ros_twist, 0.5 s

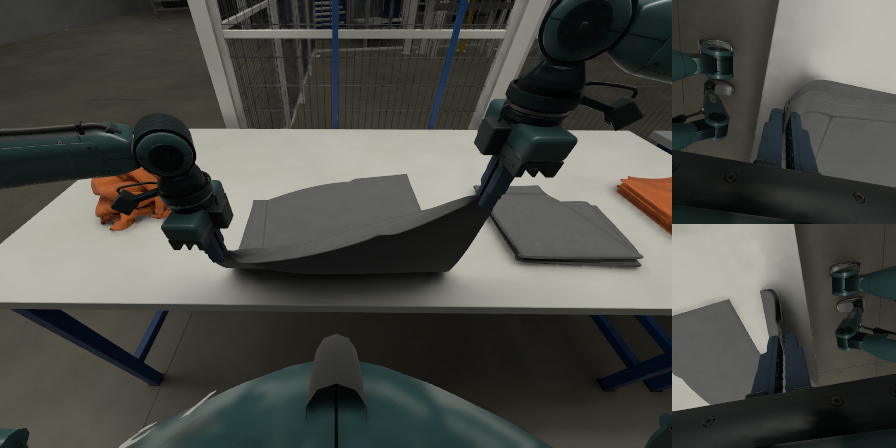R 413 -224 1046, 1 1 -100, -100 1 -1, 5. L 403 211 925, -1 0 -100, 100 -1 -1, 6. Base. Head 0 45. Camera 111 0 1290, 71 0 -71, 0 -100 0

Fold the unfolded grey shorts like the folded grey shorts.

right_twist: {linear: {x: 0.000, y: 0.000, z: 0.000}, angular: {x: 0.00, y: 0.00, z: 0.00}}
right_gripper: {position: 0.000}
left_twist: {linear: {x: 0.000, y: 0.000, z: 0.000}, angular: {x: 0.00, y: 0.00, z: 0.00}}
left_gripper: {position: 0.004}
cmd_vel: {linear: {x: 0.128, y: 0.000}, angular: {z: 0.000}}
head: {pan: 0.00, tilt: 0.00}
